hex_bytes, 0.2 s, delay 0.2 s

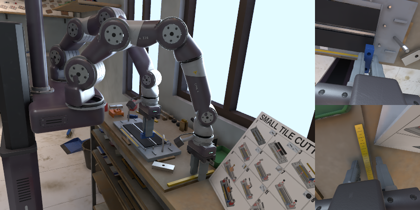R 173 470 709, 0 100 -1, 48 0 -88, 34. L -15 398 873, -1 100 1, 48 1 -88, 15. Base. Camera 497, 2 30 95, 100 -6 0

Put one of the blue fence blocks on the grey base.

800800800800800800A2A7FD82F8168017F87E3FF8800800800
